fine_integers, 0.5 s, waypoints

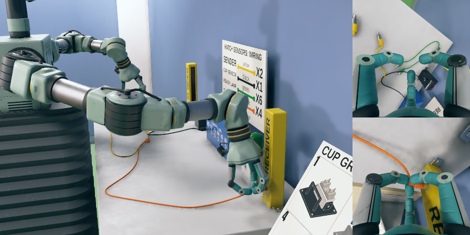R 623 -466 41, 19 -21 -96, 97 -8 21, 6, tips 0 -13 133, 9 1 131, -10 2 132. L 434 410 140, 39 19 -90, 45 81 37, 34, tips 0 25 133, 21 -12 133, -21 -12 133. Base. Camera 235 -1381 530, 19 94 -27, 98 -21 -3
62323,-46564,4055,21223,19122,74,559,0,-1253,13294,935,54,13096,-1032,188,13181,43408,41009,14016,7582,26718,4224,3363,0,2496,13274,2143,-1231,13277,-2146,-1238,13252,0,0,0

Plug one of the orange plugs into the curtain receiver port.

61198,-46508,4145,21245,19116,117,460,0,-1098,13218,459,1001,13020,-415,939,13109,43460,40959,14007,7587,26728,4218,3351,0,2445,13275,2106,-1230,13270,-2102,-1200,13245,55,-9,12
